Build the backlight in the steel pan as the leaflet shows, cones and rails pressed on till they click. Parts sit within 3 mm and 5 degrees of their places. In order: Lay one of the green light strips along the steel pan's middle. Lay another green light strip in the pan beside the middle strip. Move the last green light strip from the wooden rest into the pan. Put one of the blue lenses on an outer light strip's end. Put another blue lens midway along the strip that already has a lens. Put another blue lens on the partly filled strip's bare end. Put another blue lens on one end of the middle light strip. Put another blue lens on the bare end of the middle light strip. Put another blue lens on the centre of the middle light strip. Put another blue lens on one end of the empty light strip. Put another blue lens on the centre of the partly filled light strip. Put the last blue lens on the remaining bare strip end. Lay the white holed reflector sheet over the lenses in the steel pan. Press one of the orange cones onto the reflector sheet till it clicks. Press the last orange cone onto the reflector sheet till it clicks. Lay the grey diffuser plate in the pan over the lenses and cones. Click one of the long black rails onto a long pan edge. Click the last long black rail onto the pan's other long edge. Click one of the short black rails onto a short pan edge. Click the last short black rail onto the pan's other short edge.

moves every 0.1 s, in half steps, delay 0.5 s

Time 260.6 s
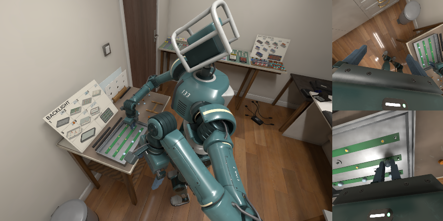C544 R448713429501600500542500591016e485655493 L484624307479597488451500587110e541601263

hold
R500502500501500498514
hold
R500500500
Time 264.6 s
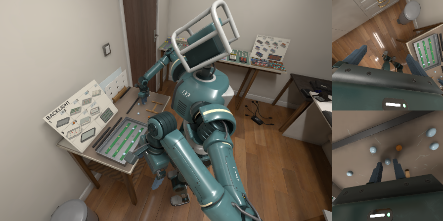C544 R462715501500600500542500591030e516618529 L484624307479597488451500587110e541601263

R499500502500500500482
hold
R500500500
hold
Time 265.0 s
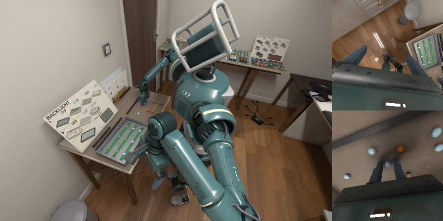C544 R462717501499600501542500591030e516619529 L484624307479597488451500587110e541601263

hold
hold
R500470500
R497438496
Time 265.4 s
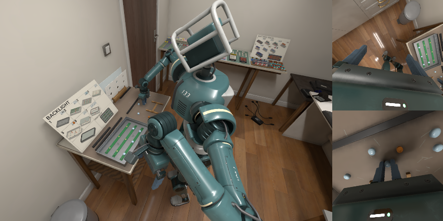C544 R462717501499600501542500591016e516619529 L484624307479597488451500587110e541601263

R490426468
R483432434
R474460405
R466488385
R465500375e432592457
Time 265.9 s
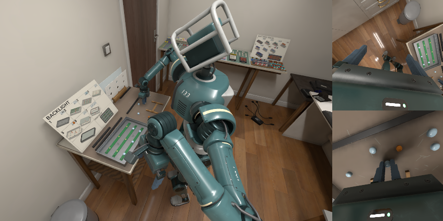C544 R462708500499600501542500591016e517614530 L484624307479597488451500587110e541601263

R465500373
R466500376
R467502374
R467500374
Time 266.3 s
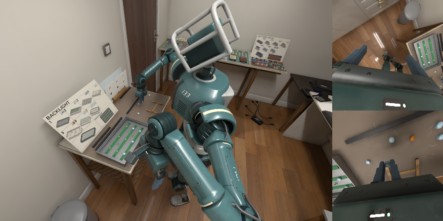C544 R457701482500600501541500591016e511624527 L484624307479597488451500587110e541601263

R467500374
R468500372
R467500374
R467500374e443518390
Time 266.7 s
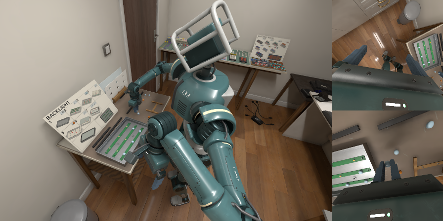C544 R449702455500600501542499591016e495642513 L484624307479597488451500587110e541601263

R465500373e447508386
R467500374e458500383
R469500375e466494380
R469500379
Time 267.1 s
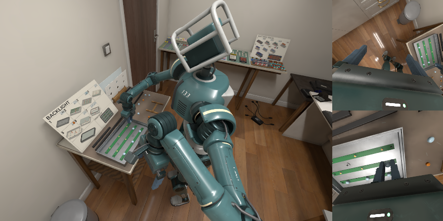C544 R441702428500600501542499591016e480652490 L484624307479597488451500587110e541601263

R473504393
R479518423
R488532458
R495530484
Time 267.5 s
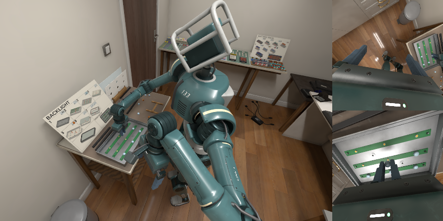C544 R432702397500600501542499591016e469652464 L484625307479597488451500587110e541601263

R497520496
R499508502
R502504501
hold
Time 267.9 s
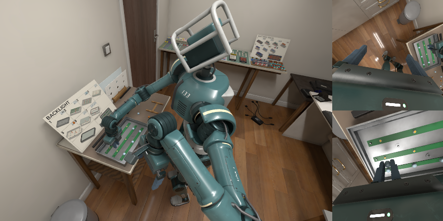C544 R428705383500600501542499591016e467650446 L484625307479597488451500587110e541601263

hold
hold
R500514500
R500528500
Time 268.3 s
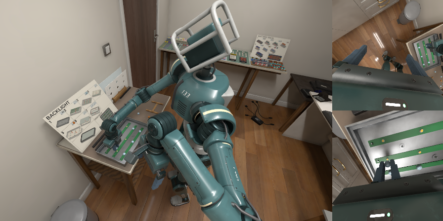C544 R428708383500600500542500591016e468651445 L484624307479597488451500587110e541601263

R500532500
R501526498
R499520497
R500514500
R499508502
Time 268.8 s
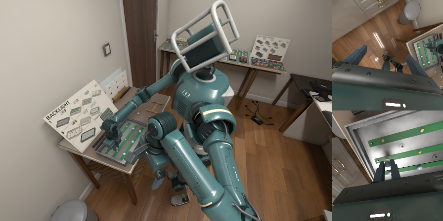C544 R428710383500600500542500591016e469652445 L484624307479597488451500587110e541601263

hold
hold
R500502500500498500514
hold
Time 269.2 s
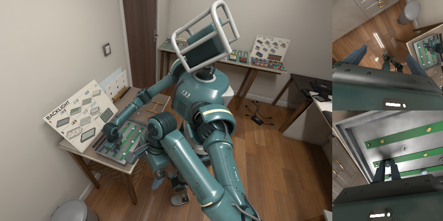C544 R428716382500600500542500591016e470653443 L484624307479597488451500587110e541601263

hold
hold
R500484500
R500456500
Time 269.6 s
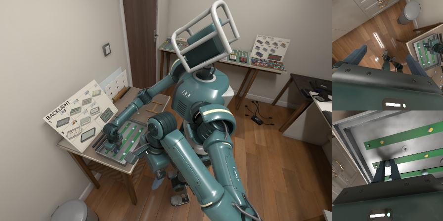C544 R428716383500600500541500591020e470653443 L484624307479597488451500587110e541601263

R504438518e484484535
R513436552500496500500
R520454585501494498500
R527480607499492497500
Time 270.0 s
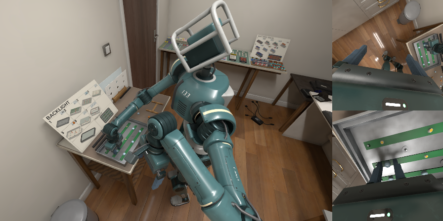C544 R428715383500600500541500591030e470653444 L484625307479597488451500587110e541601263

R529496620501490498500
R532500623500488500500
R532502623500488500500e538490620
R531502621501490498500
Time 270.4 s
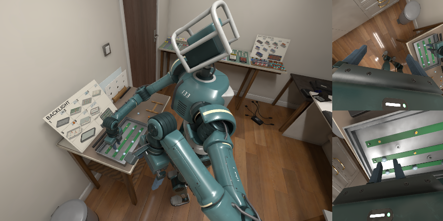C544 R430703393500600500539500592030e468651457 L484625307479597488451500587110e541601263

R532502623501490498500
R531500621501490498500
R531500621501490498500
R532502623501490498500
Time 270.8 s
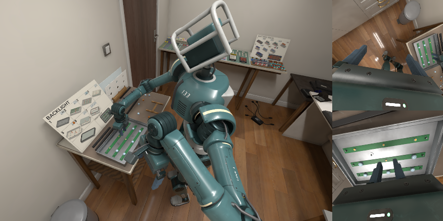C544 R437702415499600500532501595030e475652483 L484624307479597488451500587110e541601263

R529506615500490500500
R527514607500490500500
R521526584501492498500
R512540542
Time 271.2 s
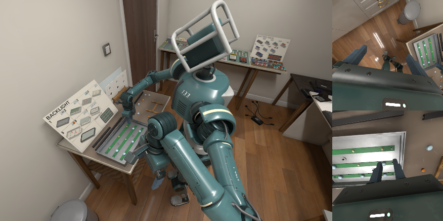C544 R444701442500600500524500597030e488645506 L484624307479597488451500587110e541601263

R506540514
R501526503500500500500
R500512500
R500504500
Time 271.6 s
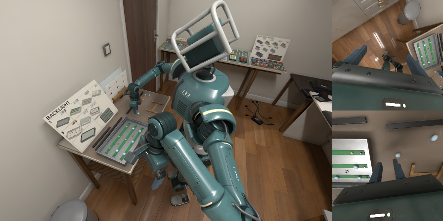C544 R452705468500600500516500599030e502635520 L484624307479597488451500587110e541601263

R500502500
hold
hold
hold
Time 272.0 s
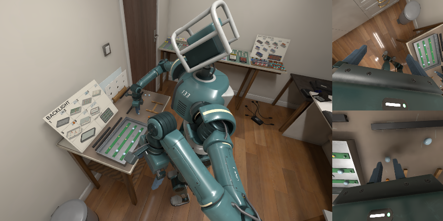C544 R452711470500600500516500599030e503636520 L484624307479597488451500587110e541601263

R500510500
R500522500
R500524500
R500522500
R500518500
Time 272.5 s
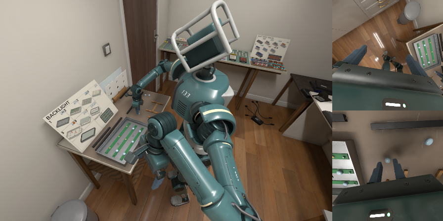C544 R453711470500600500516500599030e503636520 L484624307479597488451500587110e541601263

R500512500e496500498
Re496496500
hold
hold
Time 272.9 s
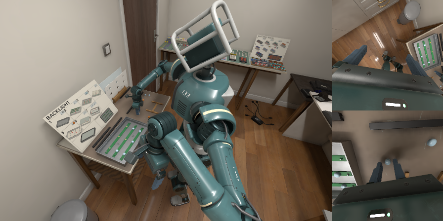C544 R452716470500600500516500599030e503638519 L484624307479597488451500587110e541601263

R500500500
R500500500500500500483
hold
hold
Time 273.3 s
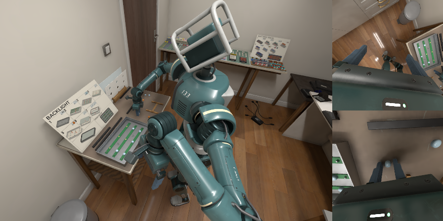C544 R452717470500600500516500599030e502638519 L484625307479597488451500587110e541601263

hold
hold
hold
R500470500
R498440495
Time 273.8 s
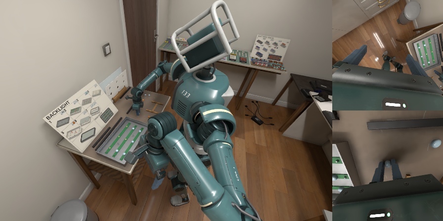C544 R452717470500600500516500599016e502638519 L484624307479597488451500587110e541601263

R492426468
R486432436
R480460406
R476486383
R473500375500502500500
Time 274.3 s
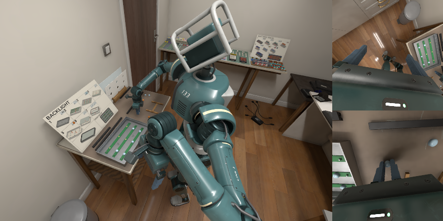C544 R452711469500600500516500599016e503636520 L484624307479597488451500587110e541601263

R474502373e432544403
R476500374e436532398
R475500376
R477502381
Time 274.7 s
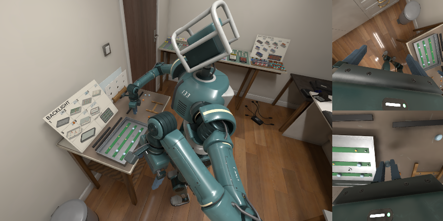C544 R447701447501600500516500599016e492643510 L484624307479597488451500587110e541601263

R478504391
R484518424
R492530460
R497526485
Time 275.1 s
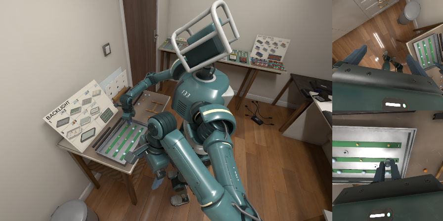C544 R442702423501600500517500599016e477651488 L484624307479597488451500587110e541601263

R499516497
R502510501
hold
hold
